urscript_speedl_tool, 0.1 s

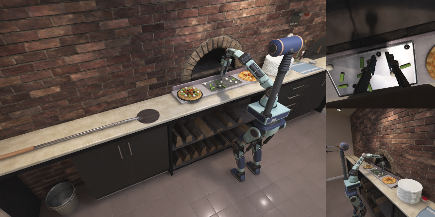R 644 952 1903, -5 99 12, 90 -1 43, 34. Base. Camera 1030, -3 60 80, 100 5 0

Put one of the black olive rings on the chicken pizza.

speedl(in_tool([0.005, -0.028, 0.045, -0.03, -0.01, 0.09]), a=5)
rq_move(192)
set_base([0.000, 0.000, 0.00])
